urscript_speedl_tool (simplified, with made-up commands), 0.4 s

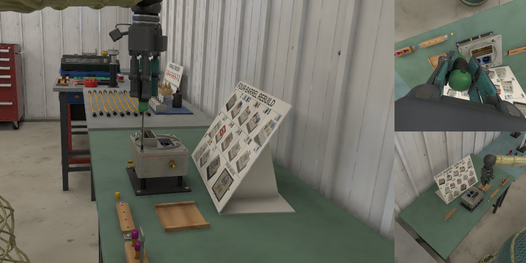R -121 143 914, 0 100 0, 28 0 96, 30. Base. Camera 413, 1 26 97, 100 -6 0

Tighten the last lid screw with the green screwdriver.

speedl(in_tool([0.003, -0.003, 0.008, 0.00, 0.00, 1.06]), a=5)
rq_move(255)
set_base([0.000, 0.000, 0.000])
